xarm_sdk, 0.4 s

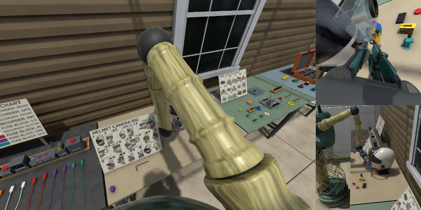R 703 -338 974, 56 -65 -52, -77 -16 -62, 14. Base. Head -15 40. Camera 132 -23 1684, 74 -19 -64, -26 -97 0
arm.set_servo_cartesian([703.2, -337.8, 973.7, -129.8, -35.9, -113.2])
arm.set_gripper_position(106)
base.move(0.0, 0.0, 0.0)
head.move(-14.8, 40.1)

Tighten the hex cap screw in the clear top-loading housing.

arm.set_servo_cartesian([702.8, -339.1, 973.4, -151.1, -44.0, -99.9])
arm.set_gripper_position(0)
